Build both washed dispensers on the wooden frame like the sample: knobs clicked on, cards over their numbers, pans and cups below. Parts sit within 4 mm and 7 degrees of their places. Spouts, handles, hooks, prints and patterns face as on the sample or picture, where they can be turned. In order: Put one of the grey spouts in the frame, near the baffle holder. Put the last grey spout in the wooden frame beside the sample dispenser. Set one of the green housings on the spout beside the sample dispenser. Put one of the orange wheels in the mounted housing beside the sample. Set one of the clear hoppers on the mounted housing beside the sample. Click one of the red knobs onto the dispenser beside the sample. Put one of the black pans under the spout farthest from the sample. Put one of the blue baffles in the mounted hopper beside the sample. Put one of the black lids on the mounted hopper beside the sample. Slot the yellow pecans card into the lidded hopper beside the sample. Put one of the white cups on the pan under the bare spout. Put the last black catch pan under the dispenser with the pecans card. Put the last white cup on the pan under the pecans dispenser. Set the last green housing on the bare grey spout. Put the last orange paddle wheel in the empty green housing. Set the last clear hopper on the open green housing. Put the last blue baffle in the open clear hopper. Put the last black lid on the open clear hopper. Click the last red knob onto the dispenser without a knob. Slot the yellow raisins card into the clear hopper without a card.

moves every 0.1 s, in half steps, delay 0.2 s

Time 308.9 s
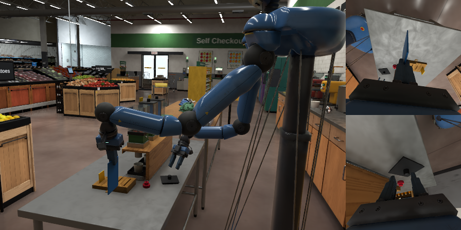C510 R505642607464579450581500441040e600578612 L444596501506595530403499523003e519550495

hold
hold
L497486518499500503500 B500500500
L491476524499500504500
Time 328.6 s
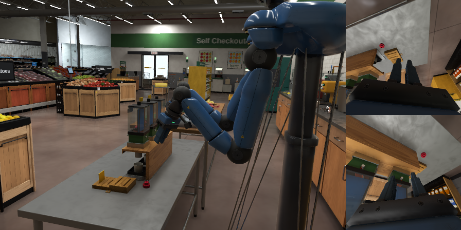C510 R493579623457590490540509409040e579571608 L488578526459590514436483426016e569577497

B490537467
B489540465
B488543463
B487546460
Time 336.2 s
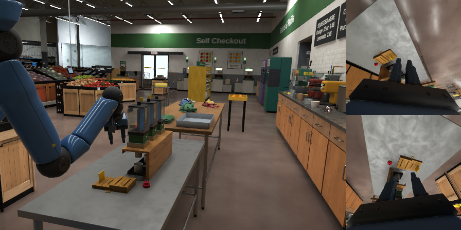C510 R442579525498590544403509476040e414571441 L348578546521590538438483576016e306577469

B504563465
B504561466
B503560467
B503559468
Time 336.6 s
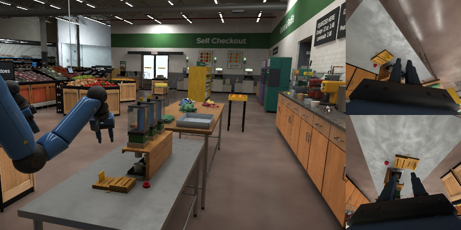C510 R430579527503590544401509487040e392571447 L338578559525590535446483583016e288577487

B503557469
B503555470
B503553471
B503551471
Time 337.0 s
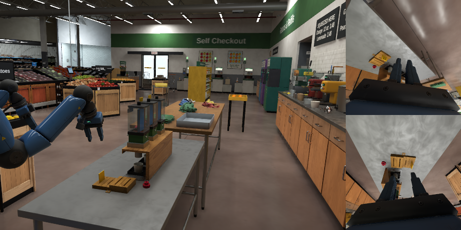C510 R418579531507590544400509497040e372571455 L329578571529590532455483587016e273577505

B503549472
B502547474
B502545476
B502543477
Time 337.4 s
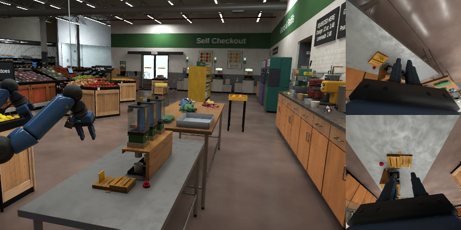C510 R408579535511590543401509505040e356571464 L324579583531590530463483591016e262577522

B502541478
B501538479
B501535480
B502532482
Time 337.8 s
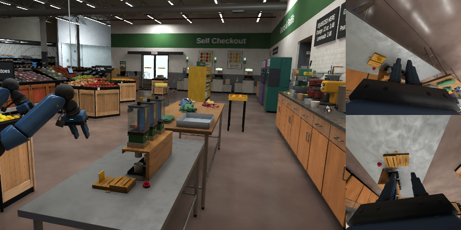C510 R400579540514590542401509512040e343571472 L319579593533590528469483594016e253577537

B502529484
B501527485
B500525486
B501522488
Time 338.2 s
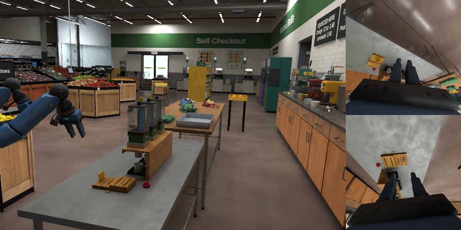C510 R394579543516590541402509518040e333571479 L317579601535590526474483595016e247577549

B501519490
B500516492
B500513493
B501509494
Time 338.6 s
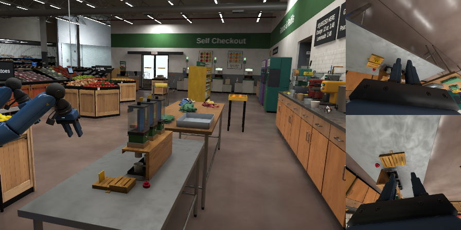C510 R390579546517590540403509521040e326571485 L315579607536590524478483596016e243577559

B501506496
B500504498
B500503498
B503505493
